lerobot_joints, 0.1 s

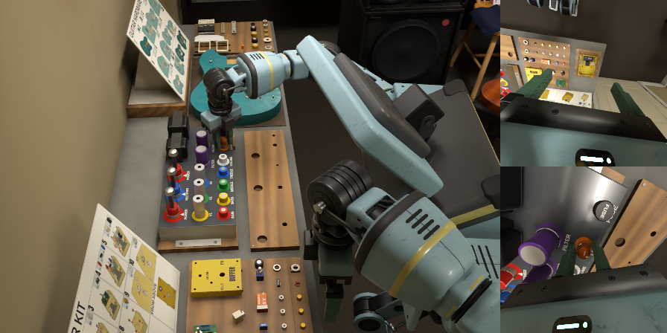R joints 125 58 -93 86 -89 90 79, 561 -408 72, 0 -1 -100, -78 -63 1, 31. L joints 34 130 38 117 144 -99 45, 315 296 360, 0 0 -100, 0 100 0, 110. Torso joints 336. Base. Camera 404 811 1081, 5 -74 -67, -100 -5 -2
{"right_j1.pos": 125.3, "right_j2.pos": 58.5, "right_j3.pos": -93.2, "right_j4.pos": 86.0, "right_j5.pos": -88.8, "right_j6.pos": 90.4, "right_j7.pos": 78.7, "right_grip.pos": 28, "left_j1.pos": 34.1, "left_j2.pos": 129.8, "left_j3.pos": 37.9, "left_j4.pos": 117.2, "left_j5.pos": 143.8, "left_j6.pos": -98.7, "left_j7.pos": 45.2, "left_grip.pos": 100, "t1.pos": 335.9, "forward.pos": 0.0, "left.pos": 0.0, "turn_left.pos": 0.0}

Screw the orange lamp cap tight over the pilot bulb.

{"right_j1.pos": 125.8, "right_j2.pos": 58.6, "right_j3.pos": -94.0, "right_j4.pos": 86.4, "right_j5.pos": -88.8, "right_j6.pos": 89.7, "right_j7.pos": 53.4, "right_grip.pos": 28, "left_j1.pos": 34.0, "left_j2.pos": 129.8, "left_j3.pos": 37.8, "left_j4.pos": 117.3, "left_j5.pos": 143.8, "left_j6.pos": -98.7, "left_j7.pos": 45.2, "left_grip.pos": 100, "t1.pos": 336.4, "forward.pos": -0.1, "left.pos": -0.1, "turn_left.pos": 0.0}
